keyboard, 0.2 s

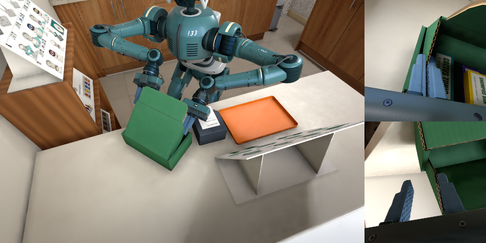R -204 594 588, -32 53 -79, 92 -2 -39, 36. L -20 609 442, -48 41 -78, -87 -8 49, 2. Base. Camera 717, -3 78 63, 100 4 0

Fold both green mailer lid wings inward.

R> a23 r11 w18 i8 q3 l10 L> x2
